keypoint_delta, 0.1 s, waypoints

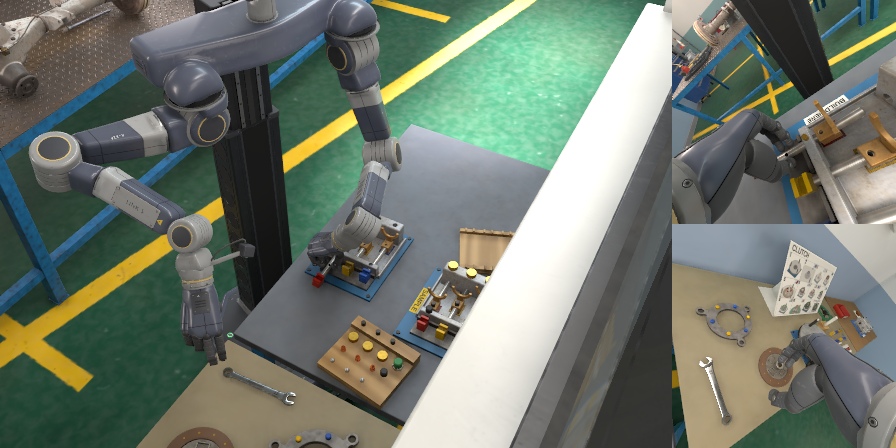R -256 1136 790, 0 100 0, 18 0 -98, 44, tips 16 17 124, 24 76 125, 6 76 126, -10 41 66, -21 39 60. L -40 1325 1169, 4 100 1, 87 -3 -48, 16, tips 15 -29 125, 24 -60 126, 6 -61 126, -10 -43 56, -22 -42 51. Base. Camera 1358, -1 71 70, 100 2 0

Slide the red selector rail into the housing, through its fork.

R500500500499499504502499495t500499500i500501500m500500500r500500500l500500500 L491500481516501492480501512t500509500i499487500m500489500r500502505l500502504 B500500500
